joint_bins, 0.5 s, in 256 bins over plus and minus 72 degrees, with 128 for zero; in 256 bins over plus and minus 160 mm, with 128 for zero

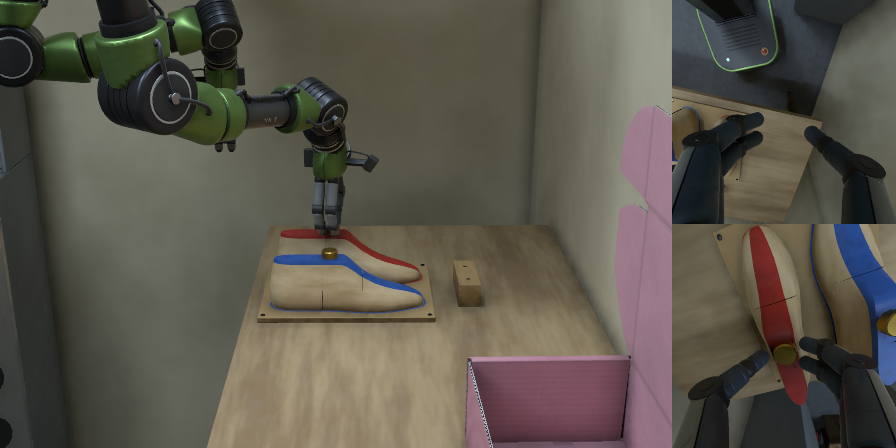R joints -27 5 78 22 -48 143, 486 16 111, 1 0 -100, -60 -80 0, 32, tips 0 -25 146, 12 25 147, -12 23 146. L joints -11 -17 120 -40 -96 -102, 362 236 225, -1 -1 -100, 28 96 -1, 44, tips 0 31 146, 12 -30 146, -12 -30 147. Torso joints 841. Base. Camera -95 -1433 669, 35 87 -34, 92 -38 -2

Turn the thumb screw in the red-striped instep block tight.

130 128 129 135 122 116 75 128 128 128 128 128 128 128 126 129 128 128 128 128 128 128 90 128 128 128 128 128 128 128 128 128 128 128 128 128
